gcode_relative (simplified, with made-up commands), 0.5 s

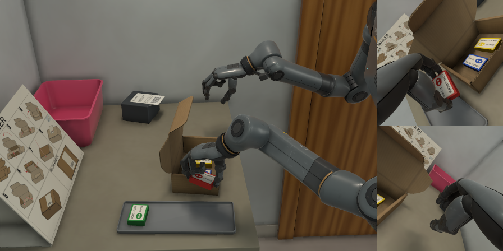R 568 -178 944, 35 4 -94, 93 12 35, 39, tips 16 19 124, 26 75 125, 6 74 125, -13 40 66. L 552 178 878, 11 0 -99, -95 31 -11, 61, tips 17 -9 124, 27 -86 125, 6 -86 125, -14 -42 56. Base. Camera 394 1103 1577, 18 -85 -50, -98 -19 -3

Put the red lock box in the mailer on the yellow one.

T1 G91 G1 X0.0 Y0.0 Z0.0 A0.0 B0.0 C0.0 S39.0
T2 G91 G1 X12.9 Y-107.8 Z-1.1 A-0.6 B3.5 C12.0 S46.3
